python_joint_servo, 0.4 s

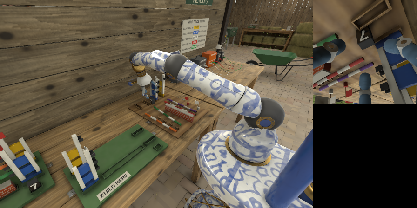R joints -20 66 -47 49 24 76 55, 676 -57 951, -4 -33 -94, 43 -86 28, 59, tips 0 -37 147, 32 19 147, -32 19 147. Torso joints 554. Base. Camera 37 543 1407, 59 -61 -53, -72 -69 0
arm.servo_j([-0.345, 1.154, -0.824, 0.853, 0.411, 1.335, 0.952])
arm.gripper.move(0.059)
arm.move_thumb(0.000, -0.037, 0.147)
arm.move_index(0.032, 0.019, 0.147)
arm.move_middle(-0.032, 0.019, 0.147)
torso.move(0.554)
base.move(0.000, 0.000, 0.000)

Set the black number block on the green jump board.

arm.servo_j([-0.323, 1.172, -0.822, 0.869, 0.412, 1.289, 0.944])
arm.move_index(0.033, 0.019, 0.146)
